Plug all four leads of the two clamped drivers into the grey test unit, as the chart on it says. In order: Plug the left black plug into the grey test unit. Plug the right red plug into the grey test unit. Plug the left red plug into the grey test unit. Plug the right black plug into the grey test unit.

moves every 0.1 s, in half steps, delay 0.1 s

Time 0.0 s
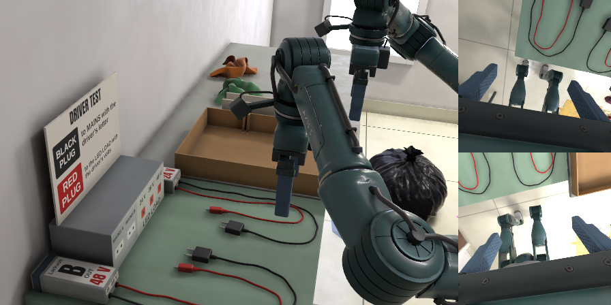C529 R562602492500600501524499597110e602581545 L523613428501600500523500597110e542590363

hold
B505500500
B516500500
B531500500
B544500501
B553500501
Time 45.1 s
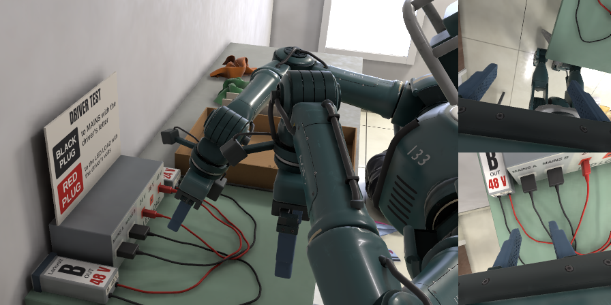C529 R477648456462592509523500597044e532594518 L520613395501600500523500597110e530585326

hold
hold
hold
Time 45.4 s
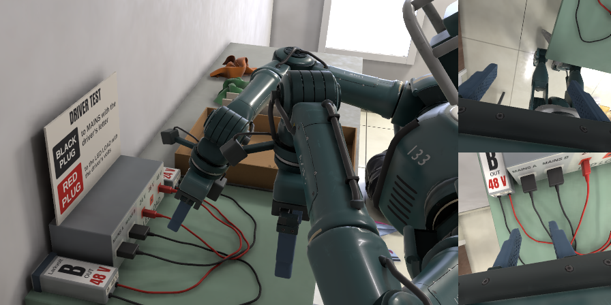C529 R477648456462592509523500597044e532594518 L520613395501600500523500597110e530585326

done
